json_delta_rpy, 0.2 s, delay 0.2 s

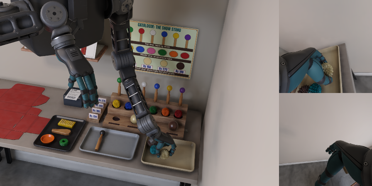R 422 -201 668, 0 0 -100, 100 0 0, 96, tips 15 -12 123, 21 106 124, 4 106 125, -13 107 122. L 343 323 68, 0 0 -100, -43 -90 0, 48, tips 16 -16 125, 21 -79 126, 4 -79 126, -10 -40 66. Base. Camera 1092 -641 1170, -60 60 -53, 68 73 7

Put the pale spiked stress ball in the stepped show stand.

{"left": {"position": {"x": -35.6, "y": 23.5, "z": 3.6}, "rotation": {"roll": 0.1, "pitch": 0.0, "yaw": -5.0}, "grip": 0.35}}
